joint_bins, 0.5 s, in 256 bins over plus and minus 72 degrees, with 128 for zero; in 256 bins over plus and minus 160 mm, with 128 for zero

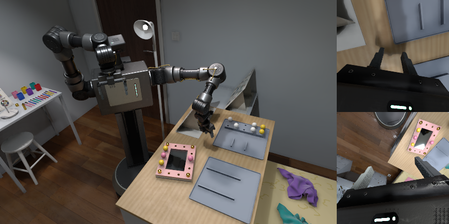R joints 163 4 -120 98 -53 69 -173, 384 -51 552, 0 0 -100, 0 100 0, 110. L joints 111 57 -138 120 -77 -10 81, 378 494 113, -8 32 -95, 93 36 4, 45. Torso joints 725. Base. Camera 1365 -7 1100, -79 18 -59, 27 96 -6

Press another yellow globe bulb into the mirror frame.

128 128 128 128 128 128 128 255 130 151 131 101 129 117 63 105 129 128 128 128
